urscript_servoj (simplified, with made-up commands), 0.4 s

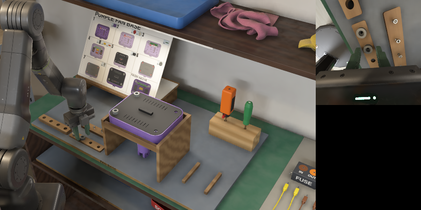R joints 10 48 102 0 30 129, 465 -141 827, 0 0 -100, 65 -76 0, 36. Torso joints 482. Camera -757 -458 1908, 79 1 -61, 1 -100 -1
servoj([0.1825, 0.8361, 1.7825, 0.0011, 0.5185, 2.2483])
rq_move(172)
set_torso([0.482])

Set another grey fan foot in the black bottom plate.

servoj([0.1829, 0.8553, 1.7828, 0.0026, 0.4984, 2.2469])
rq_move(233)
